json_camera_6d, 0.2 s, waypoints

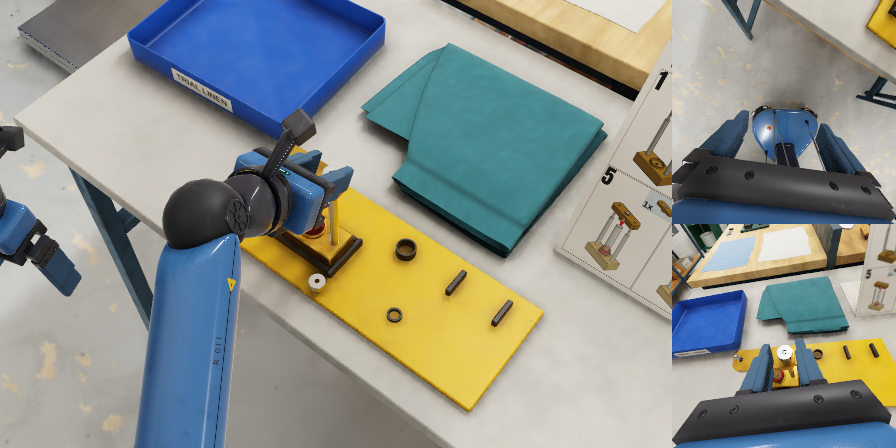R -11 -59 903, 48 -25 84, 83 46 -33, 33. L -350 50 917, 13 52 85, 91 28 -32, 94. Base. Camera 912, -2 -56 -83
{"right": {"position": [-0.011, -0.059, 0.903], "rotation": [0.300, -0.854, -0.425, 0.826, 0.455, -0.331], "gripper": 0.033}, "left": {"position": [-0.350, 0.050, 0.917], "rotation": [0.400, -0.809, 0.431, 0.907, 0.281, -0.315], "gripper": 0.094}, "base": [0.000, 0.000, 0.000]}

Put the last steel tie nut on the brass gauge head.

{"right": {"position": [-0.023, -0.031, 0.905], "rotation": [0.283, -0.867, -0.409, 0.853, 0.423, -0.307], "gripper": 0.033}, "left": {"position": [-0.350, 0.050, 0.916], "rotation": [0.400, -0.809, 0.431, 0.907, 0.281, -0.315], "gripper": 0.094}, "base": [0.000, 0.000, 0.000]}
